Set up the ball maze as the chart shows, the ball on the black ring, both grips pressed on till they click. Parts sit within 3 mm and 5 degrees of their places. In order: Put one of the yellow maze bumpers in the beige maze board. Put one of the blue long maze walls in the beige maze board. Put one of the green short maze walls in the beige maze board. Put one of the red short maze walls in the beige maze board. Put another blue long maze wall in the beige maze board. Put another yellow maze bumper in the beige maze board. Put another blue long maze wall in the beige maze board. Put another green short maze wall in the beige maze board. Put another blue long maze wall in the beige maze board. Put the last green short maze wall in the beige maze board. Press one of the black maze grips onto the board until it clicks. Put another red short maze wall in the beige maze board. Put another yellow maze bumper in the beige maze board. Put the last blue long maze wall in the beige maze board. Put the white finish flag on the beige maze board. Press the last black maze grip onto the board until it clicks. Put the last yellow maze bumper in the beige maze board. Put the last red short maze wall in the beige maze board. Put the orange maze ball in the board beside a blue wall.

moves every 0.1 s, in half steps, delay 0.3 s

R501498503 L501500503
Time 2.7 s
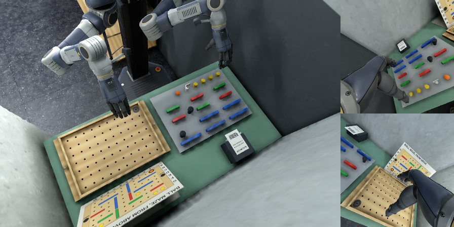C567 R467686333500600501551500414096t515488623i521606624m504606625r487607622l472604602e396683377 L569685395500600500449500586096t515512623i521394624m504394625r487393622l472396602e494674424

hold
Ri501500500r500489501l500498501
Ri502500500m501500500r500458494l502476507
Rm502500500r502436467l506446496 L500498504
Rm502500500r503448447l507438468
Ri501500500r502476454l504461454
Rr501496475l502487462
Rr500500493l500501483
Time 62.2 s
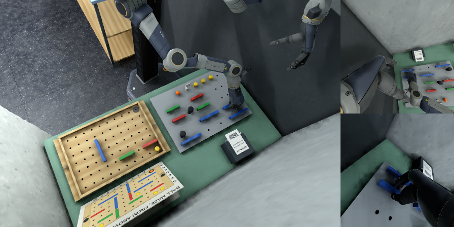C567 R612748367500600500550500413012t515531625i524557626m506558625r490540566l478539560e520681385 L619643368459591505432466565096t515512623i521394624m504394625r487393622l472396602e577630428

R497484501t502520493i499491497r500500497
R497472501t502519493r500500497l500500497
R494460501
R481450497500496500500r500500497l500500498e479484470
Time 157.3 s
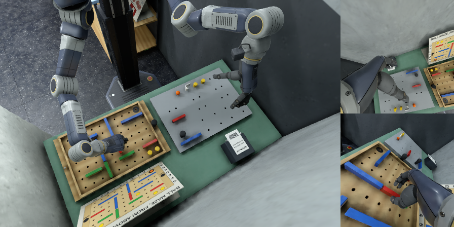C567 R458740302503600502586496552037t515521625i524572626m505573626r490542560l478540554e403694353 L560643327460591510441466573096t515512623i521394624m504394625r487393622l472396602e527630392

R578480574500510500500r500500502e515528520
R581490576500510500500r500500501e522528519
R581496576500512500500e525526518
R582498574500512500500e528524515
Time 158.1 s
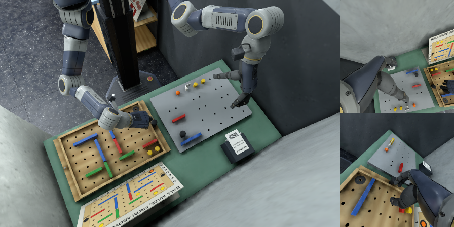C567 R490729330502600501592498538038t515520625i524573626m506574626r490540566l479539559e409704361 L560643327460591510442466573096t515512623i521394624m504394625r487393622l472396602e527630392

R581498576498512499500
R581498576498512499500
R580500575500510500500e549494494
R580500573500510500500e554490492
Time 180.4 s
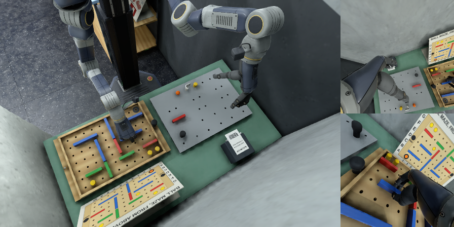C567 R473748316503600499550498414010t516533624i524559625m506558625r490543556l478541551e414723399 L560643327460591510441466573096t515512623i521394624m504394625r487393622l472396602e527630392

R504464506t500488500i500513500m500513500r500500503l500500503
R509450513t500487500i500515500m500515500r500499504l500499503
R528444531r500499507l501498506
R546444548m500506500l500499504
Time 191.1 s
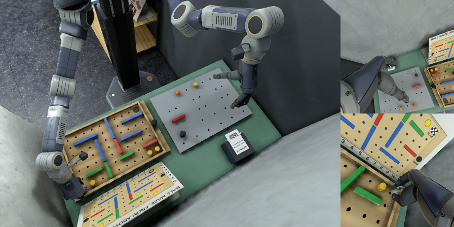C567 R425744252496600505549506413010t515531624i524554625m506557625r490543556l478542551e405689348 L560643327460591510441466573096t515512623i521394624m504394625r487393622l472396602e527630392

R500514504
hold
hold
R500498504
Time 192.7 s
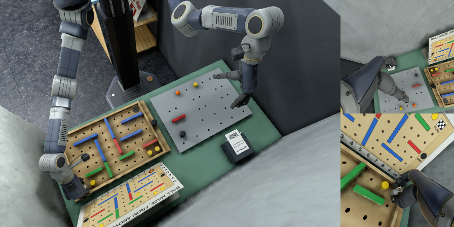C567 R425747252496600505549506413034t515519624i524567625m506568624r490541559l478541554e406689348 L560643327460591510442466573096t515512623i521394624m504394625r487393622l472396602e527630392

R516446512500496500500i500501500m500494501r500500502l500500502
R533452524500490500500r500500502e491500505
R557468538500484500500i500499500
R576482549499480497500m500498500r500500502l500500501
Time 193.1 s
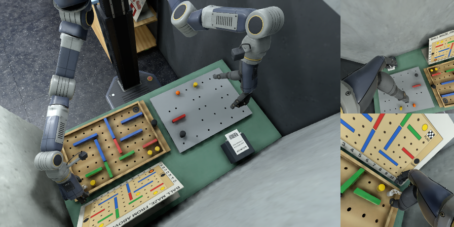C567 R427737253496600504550506414049t515516624i524578625m506582625r490540562l478540557e404689349 L560643327460591510441466573096t515512623i521394624m504394625r487393622l472396602e527630392

R589490555499478497500r500500502
R593492557500476500500r500500502l500499501
R594494558500474500500
R594496558501474498500
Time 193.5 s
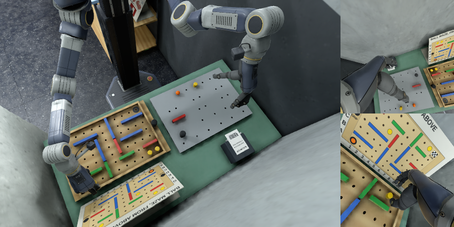C567 R442732262496600503562504422046t515516624i524577625m506577625r490540565l478540559e405694353 L560643327460591510442466573096t515512623i521394624m504394625r487393622l472396602e527630392

R595496560501474498500l501500500e522512506
R594496560499476497500e521508503
R594498558499476497500
R594498558501474498500
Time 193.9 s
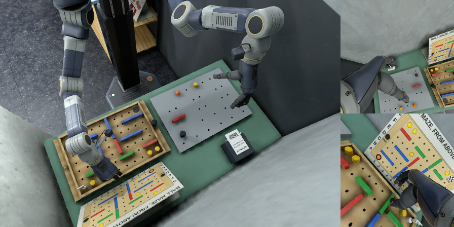C567 R463731274496600502576504435046t515516624i524577625m506577625r490540566l478539559e409699355 L560643327460591510441466573096t515512623i521394624m504394625r487393622l472396602e527630392

R594500560501474498500
R594498558499474497500
R594498558499476497500
R594498558501476498500
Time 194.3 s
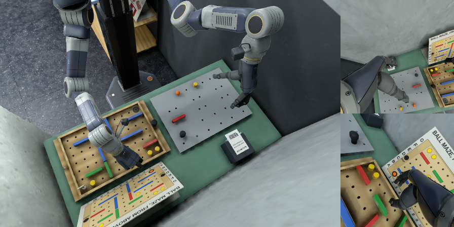C567 R483731286497600501587503451046t515516624i524577625m506577625r490540566l479539559e415700356 L560643327460591510441466573096t515512623i521394624m504394625r487393622l472396602e527630392

R594498558501476498500
R594498558498474499500e544486487
R594500560498474499500e547482489
R593502557501476498500e554482492
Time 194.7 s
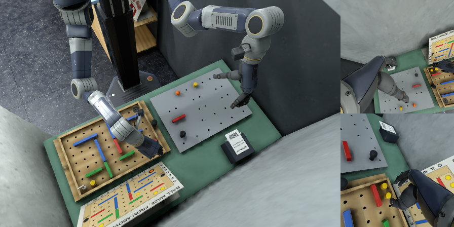C567 R504731299498600501595502468046t515516624i524577625m506577625r490540566l479539559e425699355 L560643327460591510441466573096t515512623i521394624m504394625r487393622l472396602e527630392

R591502556502476496500e559480497
R587504554499476497500e560480499
R575504548499480497500e555480501
R557506538501486498500
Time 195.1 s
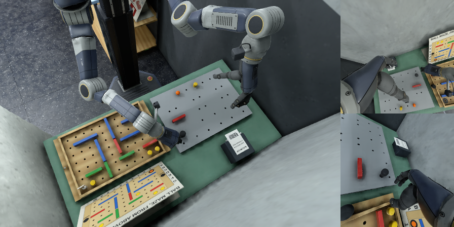C567 R525732311499600500599501487046t515516624i524577625m506577625r490540566l479539559e436696353 L560643327460591510441466573096t515512623i521394624m504394625r487393622l472396602e527630392

R535508523501490498500
R518510513
R504508506498498499500
R498504504
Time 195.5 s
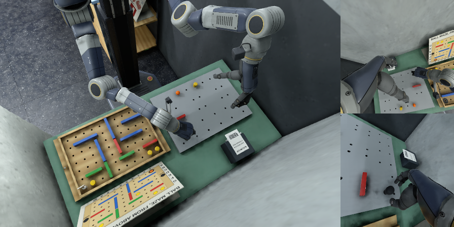C567 R538734319499600501600501499046t515517624i524577625m506577625r490540566l479539559e445692354 L560643327460591510442466573096t515512623i521394624m504394625r487393622l472396602e527630392

hold
hold
R499500502
hold
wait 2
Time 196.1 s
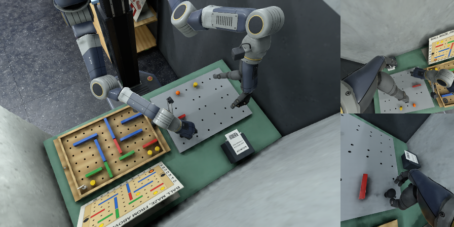C567 R539735319500600500600500500046t515516624i524577625m506577625r490540566l479539559e446693354 L560643327460591510442466573096t515512623i521394624m504394625r487393622l472396602e527630392

hold
hold
R497498501
hold
R497498501
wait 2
R499514502t500504500i500496500m500496500
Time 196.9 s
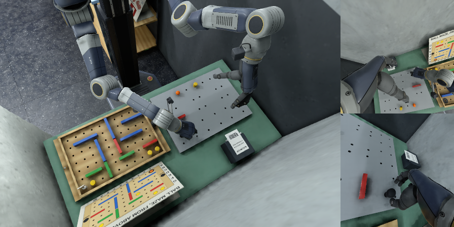C567 R539735319500600500600500500046t515517624i524577625m506577625r490540566l479539559e446693354 L560643327460591510442466573096t515512623i521394624m504394625r487393622l472396602e527630392

R498528504t500505500i500495500m500495500
R498530504m500495500
R499524502t500504500i500496500m500495500
R499514502t500503500i500496500m500495500
R498506504t500503500i500496500m500495500
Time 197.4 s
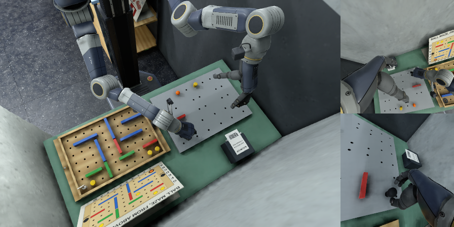C567 R539739319500600500600500500038t515520624i524573625m506573625r490540566l479539559e446694355 L560643327460591510442466573096t515512623i521394624m504394625r487393622l472396602e527630392

Rt500504500i500496500m500495500
Rt500504500i500496500m500495500
Rt500499500i500496500m501500500
Ri500496500
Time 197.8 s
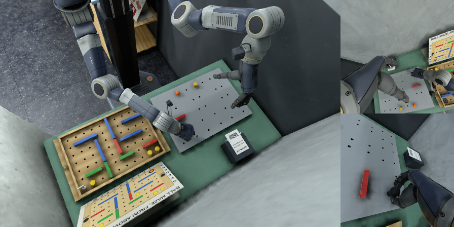C567 R539742319500600500600500500030t515523624i524569625m506568625r490540566l479539559e446695356 L560643327460591510442466573096t515512623i521394624m504394625r487393622l472396602e527630392

Ri500495500m500501499
R499494502t501506499i499499500m500496499
R499486502t501515497i499497499m499493498r500500498l500500498
R497472501r500500497
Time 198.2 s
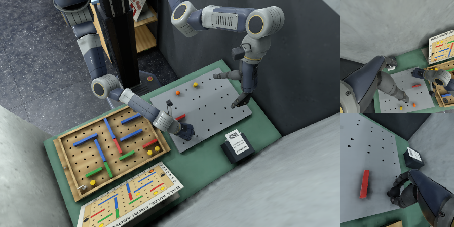C567 R539742319500600500600500500029t515522624i524565625m507567626r490540566l479539559e446695356 L560643327460591510442466573096t515512623i521394624m504394625r487393622l472396602e527630392

R491460500500502500500t501514497i499495498m499493498l501500497
R472458493501512498500t501515496i499493498m500492497r500500497
R449466487500522500500t501516496i499492498m500491497r500500497l501500498
R428476479500530500500t501518495l500500498
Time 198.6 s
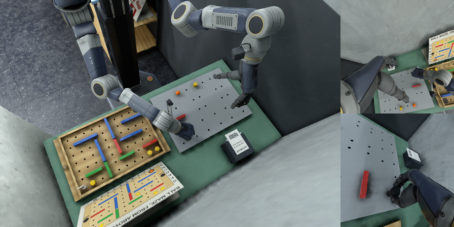C567 R538738319500600500600500500025t515525624i524565625m506566625r490540563l479539558e445694355 L560643327460591510442466573096t515512623i521394624m504394625r487393622l472396602e527630392

R418482477500534500500t501520495i499491497m500489496r500500497l500500498e438526506
R413488474502536501500t501522493i499490496m500488495l500500498
R413490474502538501500t501523493i498489496r500501497l500501498
R413494474499538502500i498490497l500501498
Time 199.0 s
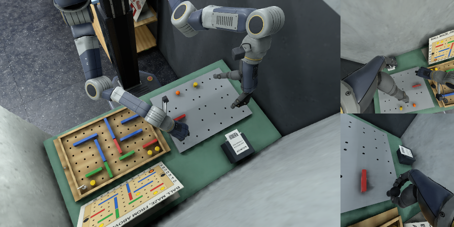C567 R526732315501600500598499481025t515526624i524564625m506566625r491540561l479539555e433699356 L560643327460591510442466573096t515512623i521394624m504394625r487393622l472396602e527630392

R413496474499538502500t502523493m499488495
R413496474500538500500r499501499l500501499
R411496473500536500500
R412498472501536503500
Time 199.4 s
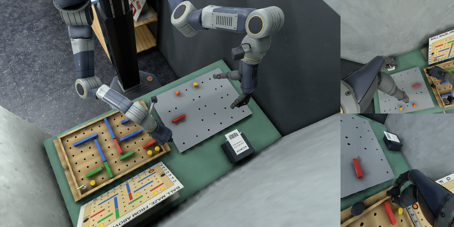C567 R507730309500600500589500454024t515526624i524564625m507566625r491541558l479540552e422706361 L560643327460591510442466573096t515512623i521394624m504394625r487393622l472396602e527630392

R413498473501538503500r500501499l500501499e471512519
R413498474499538502500
R413500474499538502500t501520495i499492498m499489496r500501499
R413498474500538500500t501517496i499493498m499490497r500501499
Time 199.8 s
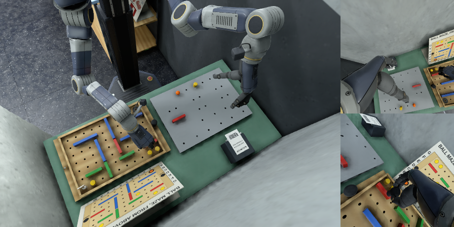C567 R488730302500600500572500431024t515526624i524564625m506566625r490542557l478541552e415711368 L560643327460591510442466573096t515512623i521394624m504394625r487393622l472396602e527630392

R413498474500536500500t501516496i499494498m500491497
R413498474499536502500
R413498473499538502500
R415498473502538501500
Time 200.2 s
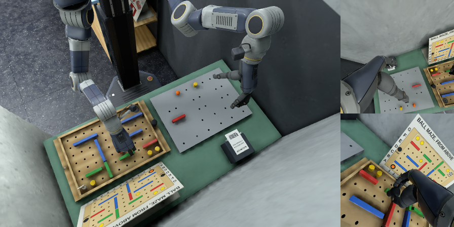C567 R468730296501600500549500413024t515526624i524564625m506566625r490543556l478542551e411714374 L560643327460591510442466573096t515512623i521394624m504394625r487393622l472396602e527630392

R414500475502538501500e485498499
R413498474499538502500e483496499
R413498474499538502500
R413498474499536502500
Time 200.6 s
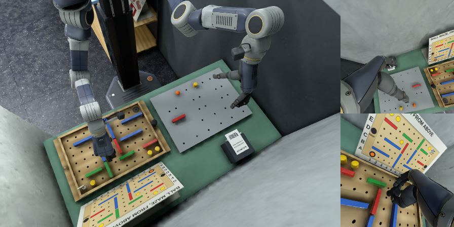C567 R449730290500600501523501403025t515525624i524564625m507566625r490543556l478542551e408714376 L560643327460591510442466573096t515512623i521394624m504394625r487393622l472396602e527630392

R413500474499536502500
R413498473500538500500
R413500474500538500500
R414502475499538502500
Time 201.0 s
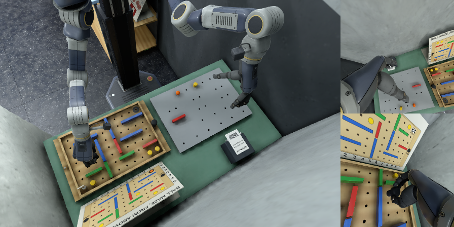C567 R430730284500600500495500400025t515525624i524564625m507566625r490543556l478542551e406713375 L560643327460591510441466573096t515512623i521394624m504394625r487393622l472396602e527630392

R416502476499538502500e484484482
R424504478499532502500t501518495i499492498m499489496
R438506482499526502500t500516496i499494498m499490496
R461508488498518499500t501517495i499493498
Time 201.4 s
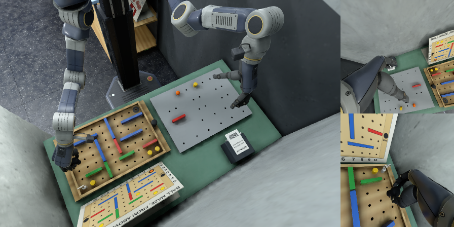C567 R411731277500600501466501406025t515525624i524564625m507566625r490543556l478542551e403711372 L560643327460591510441466573096t515512623i521394624m504394625r487393622l472396602e527630392

R481510498498510499500t501519494i499492497m500489495
R493506501t500516496i499494498m500490496
R499502502499500502500
R501500503
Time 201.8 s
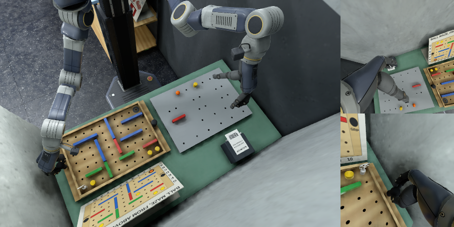C567 R399733273500600501450501413024t515526624i524564625m506566625r490543556l478542551e402709370 L560643327460591510441466573096t515512623i521394624m504394625r487393622l472396602e527630392

hold
hold
hold
hold
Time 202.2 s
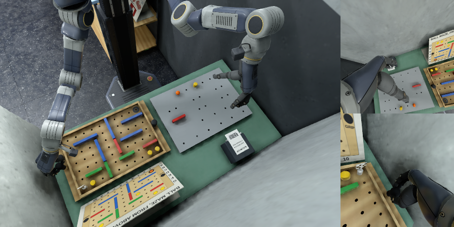C567 R398734273500600500450500414025t515525624i524564625m506565625r490543556l478542551e402709370 L560643327460591510441466573096t515512623i521394624m504394625r487393622l472396602e527630392

hold
hold
R503498504
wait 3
R502510501504500506500
R504520500507500512500
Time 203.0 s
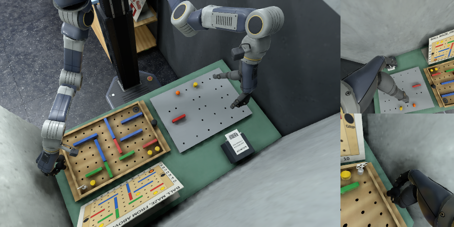C567 R399734273500600500450500414025t515525624i524564625m506565625r490543556l478542551e402709370 L560643327460591510441466573096t515512623i521394624m504394625r487393622l472396602e527630392

R504520500506500510500
R501514503
R501514503
R501514503
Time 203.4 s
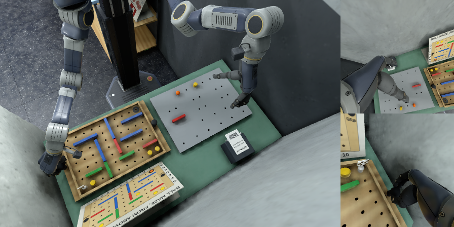C567 R399738273494600504450501414025t515525624i524564625m506565625r490543556l478542551e403709369 L560643327460591510441466573096t515512623i521394624m504394625r487393622l472396602e527630392

R501508503
hold
hold
R500506504
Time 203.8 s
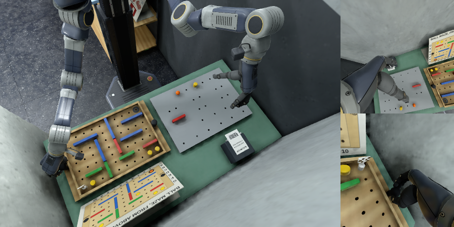C567 R399741273494600504450501414025t515525624i524564625m506565625r490543556l478542551e403709370 L560643327460591510441466573096t515512623i521394624m504394625r487393622l472396602e527630392

R500516504
R501522503
R501524503t500518495
R500528504500500500500t501521494i499494499m500490496
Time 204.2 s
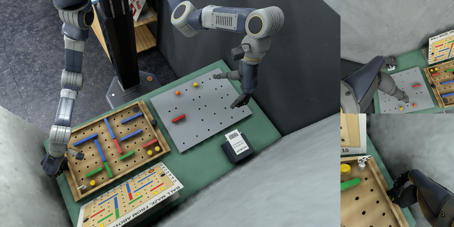C567 R399742273494600504450500414025t515525624i524564625m506565625r490543556l478542551e403710370 L560643327460591510441466573096t515512623i521394624m504394625r487393622l472396602e527630392

R500530504t502523493i499493498m500489495
R500528504t503524493i499491498m500489497
R498526504i499491497
R500516504
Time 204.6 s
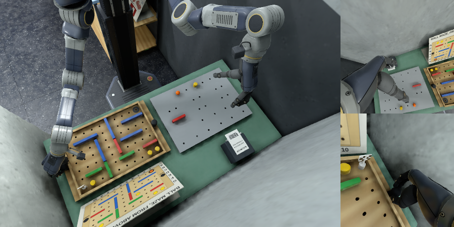C567 R399743273493600502450498414024t514525624i523563625m506565624r490543556l478542551e404710370 L560643328460591510442466574096t515512623i521394624m504394625r487393622l472396602e527630392

R500504504
R498496504
R500490504
R500490504
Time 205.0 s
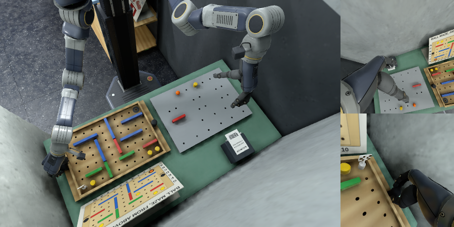C567 R399743273493600503450499414024t514526624i524563625m506565625r490543556l478542551e404710370 L560643327460591510442466573096t515512623i521394624m504394625r487393622l472396602e527630392

Rt501516496i499494499m500491497
Rt502518495i498493498m499490496
Rt502521494i498491497m499489496
Rt501517496i498493498m499491497
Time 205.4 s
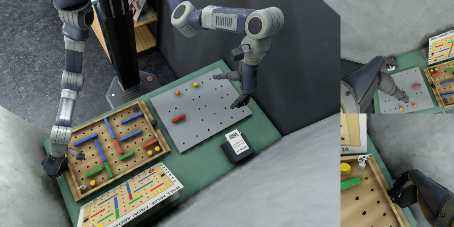C567 R399742273493600504450500414024t515526624i524564625m506566625r490543556l478542551e404710370 L560643327460591510441466573096t515512623i521394624m504394625r487393622l472396602e527630392

R501496503t500506499i500498499m500497499
R501498503t500499500i501501500m501501500
R500500504t500498500i501503500m501502500
R501502503t500497500i500504500m501503500
Rt500496500i500504500m500504500
R501496503t500494500i500508500m500507500r500498504l500498504
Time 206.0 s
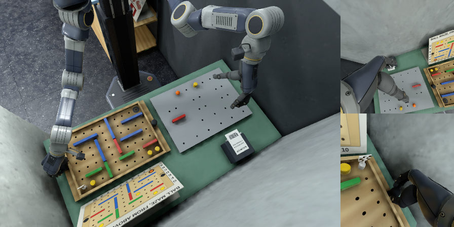C567 R399742273493600503450500414027t515524625i524565625m506567625r490543556l478542551e404710371 L560643327460591510441466573096t515512623i521394624m504394625r487393622l472396602e527630392

R501488503t500497500i500506500l500499503
R500478504m500503500r500498507l501498506
R506466507500498500500l500500503e491492491
R516456514500494500500i499501500r500500504l500500503
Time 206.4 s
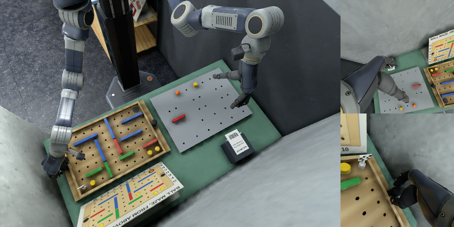C567 R399742273493600504450500414038t515519625i524571625m507573625r490542558l478541553e404710370 L560643327460591510442466573096t515512623i521394624m504394625r487393622l472396602e527630392

R539458534500486500500r500500502l500500502
R564470552500476500500r500500502
R578480563501470498500r500500502
R585488569501468498500l500500501
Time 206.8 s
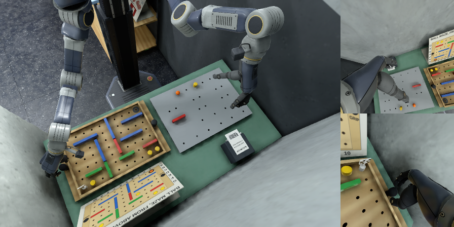C567 R401735275493600503453500412041t515519625i524574625m507574625r490541563l478540557e403710371 L560643327460591510441466573096t515512623i521394624m504394625r487393622l472396602e527630392

R588496570501468498500
R590500571501466498500e514522544
R590498571501466498500l501499501
R588498570501468498500
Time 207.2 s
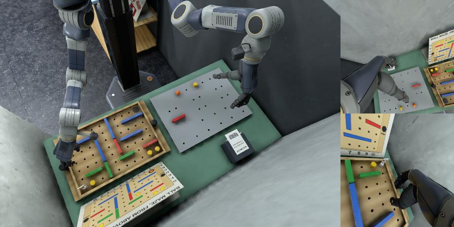C567 R419731289493600502474500404041t515519625i523574625m507574625r490541565l478540559e407716381 L560643327460591510441466573096t515512623i521394624m504394625r487393622l472396602e527630392

R588500570501468498500
R588500570501466498500
R588498570501466498500
R588498570501466498500
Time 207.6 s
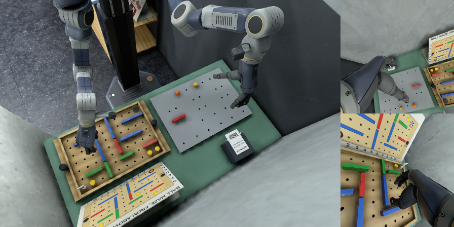C567 R438731303494600500498500400041t515519625i523574625m507574625r490541566l479539560e411721391 L560643327460591510442466573096t515512623i521394624m504394625r487393622l472396602e527630392

R587500570501466498500
R587500570501468498500e505504513
R587498570501468498500e503502504
R587500570501466498500e504500497
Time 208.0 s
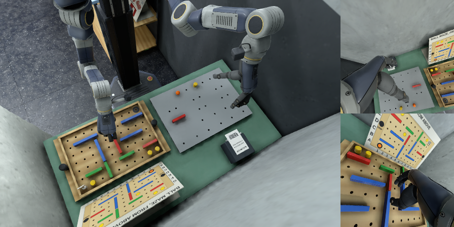C567 R458731319495600499524500403041t515519625i523574625m507574625r490541566l479539560e415723398 L560643327460591510442466573096t515512623i521394624m504394625r487393622l472396602e527630392

R588500570501466498500
R588498570501468498500
R587498570501468498500
R587500570501466498500
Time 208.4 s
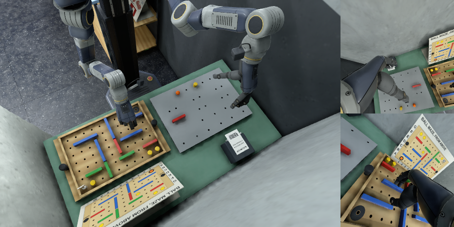C567 R477731333496600498548500412041t515519625i523574625m507574625r490541566l479539560e416723398 L560643327460591510442466573096t515512623i521394624m504394625r487393622l472396602e527630392

R587500570501466498500
R587498570501468498500
R588500570503468499500e531480439
R587500570503466499500e540476439
